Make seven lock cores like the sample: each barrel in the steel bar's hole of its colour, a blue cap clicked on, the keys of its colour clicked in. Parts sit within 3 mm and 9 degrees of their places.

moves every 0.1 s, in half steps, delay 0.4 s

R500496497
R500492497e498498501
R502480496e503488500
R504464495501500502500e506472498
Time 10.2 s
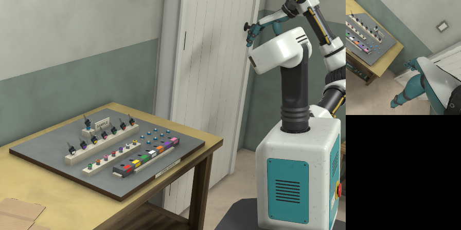C522 R593600669500600500410500544096t515488623i521606624m504606625r487607622l472604602e649610619

R504450495e510452493
R502442496e514430485
R502436496e516416481
R500442497e512426486
R499448498e508442494
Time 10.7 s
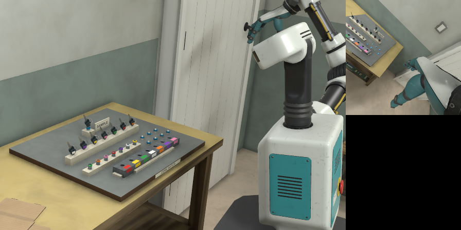C522 R593594669499600500410499544096t515488623i521606624m504606625r487607622l472604602e651603617

R497450500e506446495
R497452500e505446496
R496454498e505450496
R496456498e504452499
R497454500e503450498
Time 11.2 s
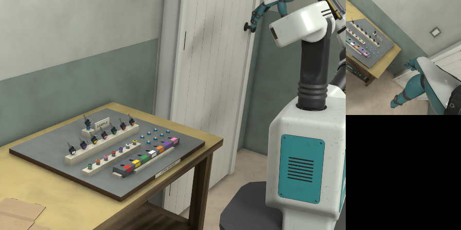C522 R594580669499600500410499544096t515488623i521606624m504606625r487607622l472604602e655584613

R497454500e503452498
R496454498e503450498
R496458498e502452499
R496464498e501462502
R496476498e500486513
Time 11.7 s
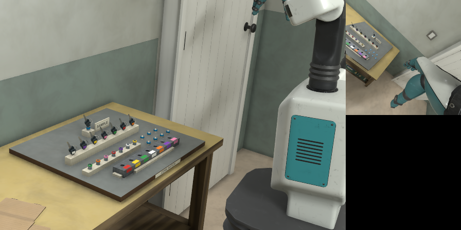C522 R594569669499600500410499544096t515488623i521606624m504606625r487607622l472604602e656570611

R496488501499500498500e497502517
Re496504511
hold
hold
hold
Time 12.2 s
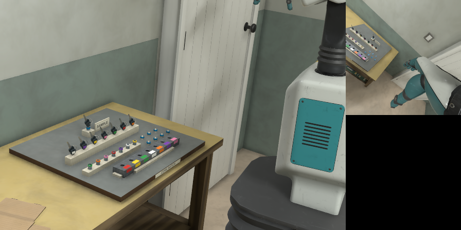C522 R593562669499600500410499544096t515488623i521606624m504606625r487607622l472604602e657562612

hold
R498496497 B499506507
B497518523
B494530539
B492538549
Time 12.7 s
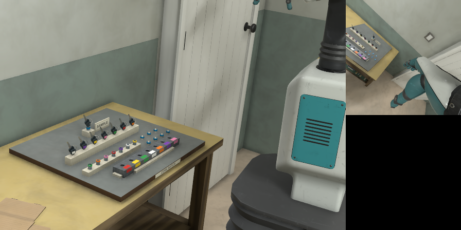C522 R593563669500600500410500544096t515488623i521606624m504606625r487607622l472604602e657562612

B493538548
B495529537
B497513518
hold
hold
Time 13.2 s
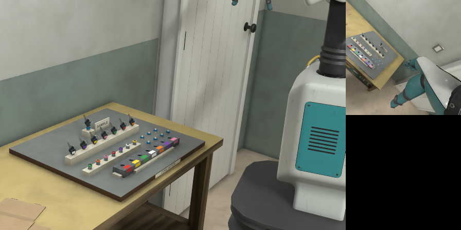C522 R566562651500600500405500531096t515488623i521606624m504606625r487607622l472604602e639562604

hold
hold
hold
hold
hold
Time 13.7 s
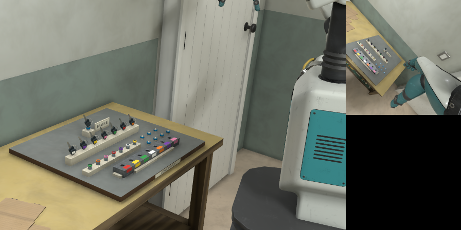C522 R563564651499600499404500528096t515488623i521606624m504606625r487607622l472604602e634563603

hold
hold
hold
hold
R496498495
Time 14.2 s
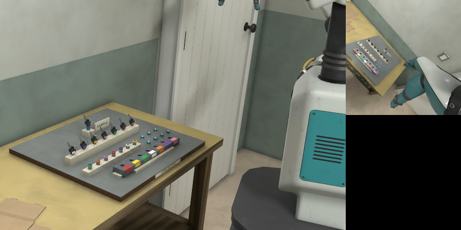C522 R562563648500600499404500528096t515488623i521606624m504606625r487607622l472604602e634562602

R493504500
R487516510499502498500
R482526516
R474536519500504497500
R467546522500504497500
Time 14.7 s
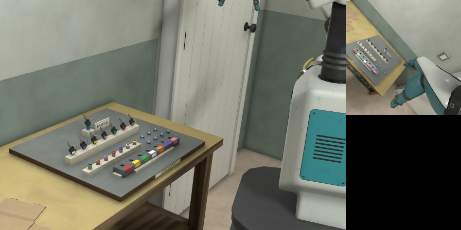C522 R562563648500600500404500528096t515488623i521606624m504606625r487607622l472604602e634563603

R459556522499504496500
R455566523499504496500
R449572522502506496500
R443578520502506496500
R437584516500506497500e451570521
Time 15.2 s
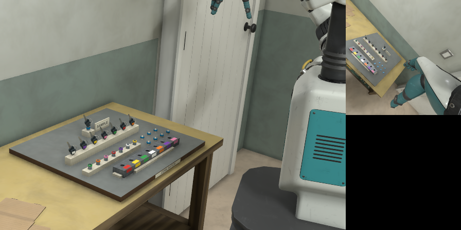C522 R555574654502600498405502531096t515488623i521606624m504606625r487607622l472604602e628571608

R434592511502506496500e444576519
R429592505502508499500e438586514
R427594499502508499500e438588506
R427594492502508499500e437590499
R427592485502508499500
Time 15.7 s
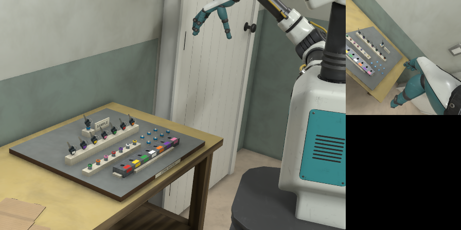C522 R541595659505600498407505536096t515488623i521606624m504606625r487607622l472604602e616589614

R428586476503508500500
R429584468504508502500
R434578464504506502500
R439570461502506503500
R442562458501508504500
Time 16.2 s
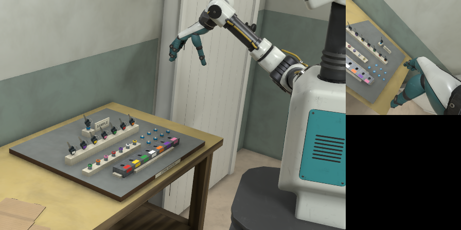C522 R522619657506600499410506543096t515488623i521606624m504606625r487607622l472604602e600612613

R448556456501508504500
R454548457500506503500
R460540460501506502500
R466532461502506503500
R472524466501506504500
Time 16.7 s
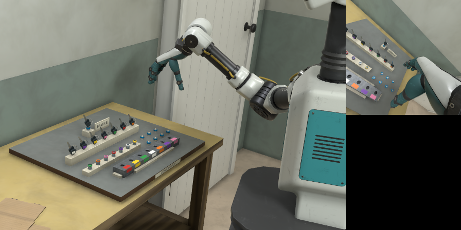C522 R506638648503600500413503549096t515488623i521606624m504606625r487607622l472604602e587630604

R480518473
R486512481
R492508486500502500500
hold
hold
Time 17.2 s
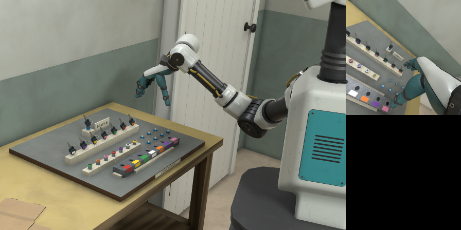C522 R498646639500600500415500553096t515488623i521606624m504606625r487607622l472604602e579640596

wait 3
R501494494
R501492494
R501492494
hold
hold
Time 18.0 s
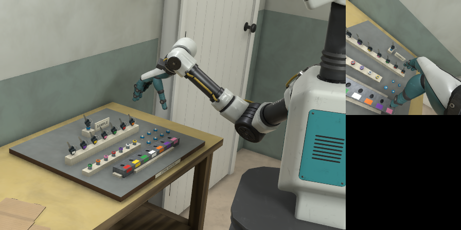C522 R497648638500600500416500554096t515488623i521606624m504606625r487607622l472604602e578641594

hold
Rr500499500
Ri501500500m501500500r500482501l500495503
Ri502500500r501452490l503467506
Ri502500500m502500500r502439461l507440489
Rr502459450l507445459
Rr501485464l502474455
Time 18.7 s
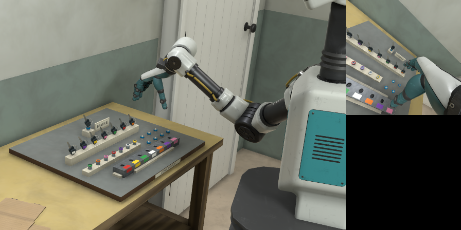C522 R497647637500600500416500554096t515488623i521606624m504606625r488601622l472603603e578641594

Rr501498482l501496474
Rl500501491
Rt500504501i500494501m500495500r500500495l501500496
R499496496t500512501i500485501m500488500
R497498492t500512501i501486501m500488500
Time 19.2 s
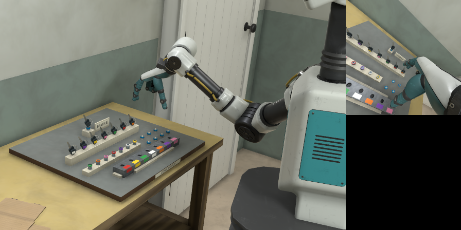C522 R497647637500600500416500554096t515488623i523606624m506606625r490540569l479539563e578641594

R489502486t500513500i501489500m500488500
R483506480t500512500i500489500m500488500
R475510476501500502500t500513500i500489500m500488500
R473514473t500513500i500489500m500488500
R471518471t500511500i500488500m500488500
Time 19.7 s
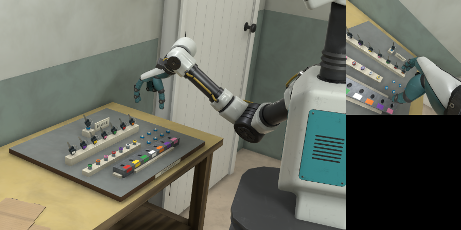C522 R496648636500600500416500554074t515502624i524589626m506592625r490540566l479539560e577642593

R475522473t500510500i500487500m500488500
R480526480t500509500i500494500m500488500
R487528485t500508500i500495500m500495500
R493534490t500503500m500496500
R498536494t500499500m500499500
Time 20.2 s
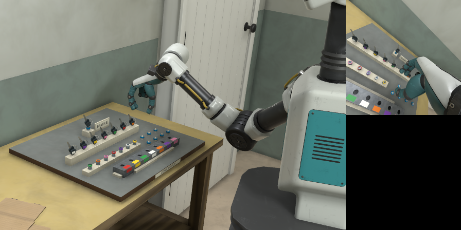C522 R489653630500600500416500554036t515520624i524570626m506572625r490540566l479539560e569647586

R502540496t500505499i499496499m500496499l500500499
R500542497t500503500i500500499m500499500
R500544497t500502500i500501500
R500538497
R502534496m500501500
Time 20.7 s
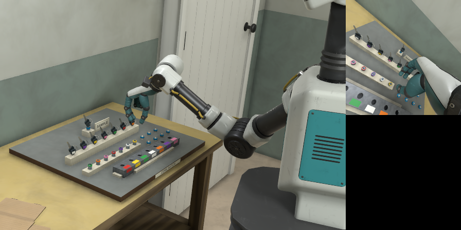C522 R487663628500600500416500554020t515528624i523563625m506564625r490540566l479539559e570650582

R503532498l500500501
R503528498
R500524497
R500520497
R500516497
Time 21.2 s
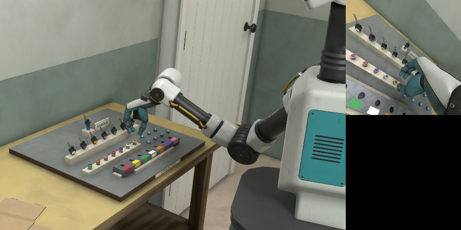C522 R487673628500600500416500554021t515529624i524565626m506565625r490540566l478539560e572654579

R502512499
R500510497
R500506497
R502502496
hold
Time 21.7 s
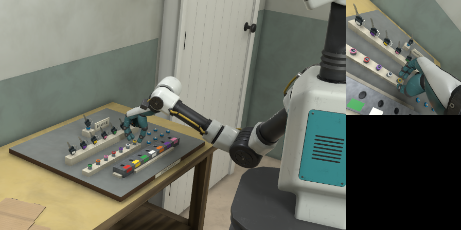C522 R487678628500600500416500554021t515529624i524565626m506565625r490540566l478539560e574655578

hold
R502496499
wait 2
Rt500505500i500494500m500495500
hold
Rt500505500i500494500m500495500
Rt500504500i500494500m500495500
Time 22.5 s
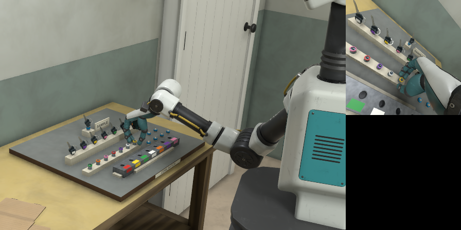C522 R487680628500600500416500554021t515529624i524565626m506565625r490540566l478539560e574656577

Rt500504500i500494500m500495500
Rt499500500m500495500
Rt500503499i499497499m500499499l501500499
Rt501507497i499497498m500498498r500501498l501500498
Rr500500497l501500497
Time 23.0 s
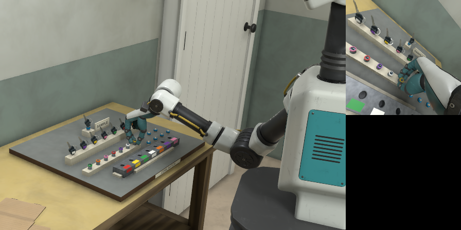C522 R487680628500600500416500554008t515535625i524557626m506557626r490540566l478539560e574656577

Rt501506498r500500497
R500492497r500500497l500500497
R500484497r500500497
R500470497r500501498l500501498
R502456499
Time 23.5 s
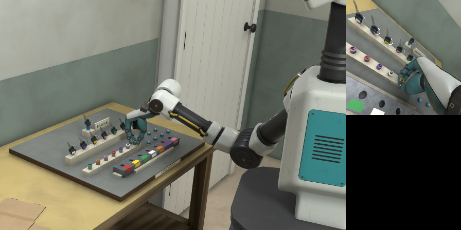C522 R487680628500600500416500554006t515536624i524556625m506557625r490540563l479539557e574656577

R501450492
R500458480r500501499l500501499
R500472456500498500500
R499486428500496500500
R498494407500494500500
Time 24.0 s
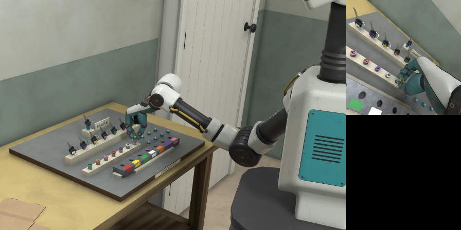C522 R487673628500600500416500554006t515536624i524556625m506557625r490541560l479540554e573654579

R497496395500494500500
R498498397
R500498406499496498500
R501500427499496498500
R499502458
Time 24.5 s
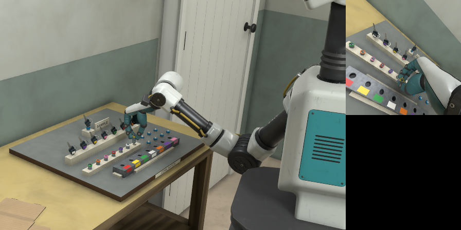C522 R486670610499600500414499551006t515536624i524556625m506557625r490541559l478541554e571660568

R500508480
R500512493
R500510497500498500500
R500504497
hold
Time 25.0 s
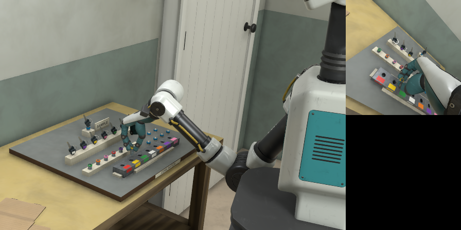C522 R486671595500600500413500549006t515536624i524556625m506557625r490541559l478541554e568664554

hold
hold
R502502499
R502508499
R503512498
R502514496
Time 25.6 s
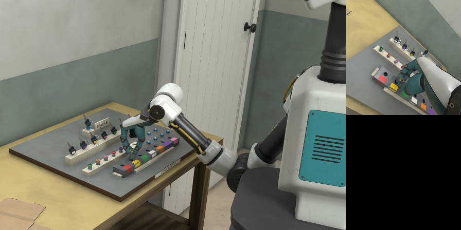C522 R486673595500600500412500548006t515536624i524556625m506557625r490541559l478541554e569665554

R500516497
R500514497
R502508499
hold
hold
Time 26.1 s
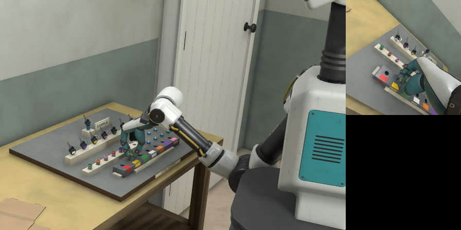C522 R486677595500600500412500548006t515536624i524556625m506557625r490541559l478541554e571666553

hold
Rt500502500i500498500m500499500
Rt499500500i500499500m500499500
Rt500498500i500502500m500502500
Rt500496500i500504500m500504500
Rt500494500i500509500m500508500r500500502l500500501
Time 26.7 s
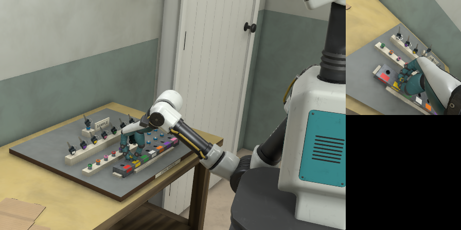C522 R486678595500600500412500548006t515535624i524556626m506557625r490541559l478541554e572666553

Rm500506500l501498503
Rt500498500i499504500l500499504
Rr500500502l500499504
R500490497r500500502l500500502
R500482497r500500502l501500501
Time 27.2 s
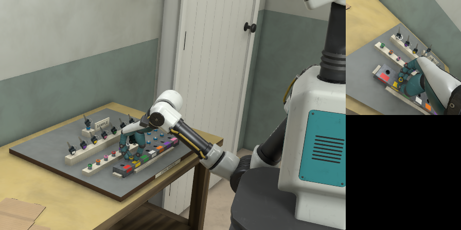C522 R486678595500600500412500548020t515529624i524564626m506564625r490541561l478540555e572666553

R496474495r500500502l501500501
R491470494500502500500
R469474488
R440484482502504499500r500499501
R415494476502506499500
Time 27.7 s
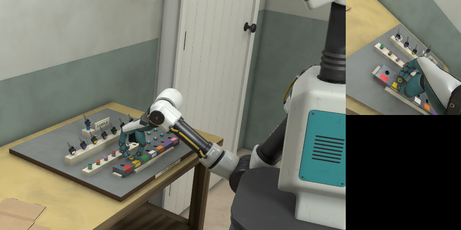C522 R486676595500600500412500548021t515529624i523565626m506565625r490541564l479539559e570665553

R404496471500508500500r500499501
R415498476
R439504481501504502500
R467514489
R488526494501502502500
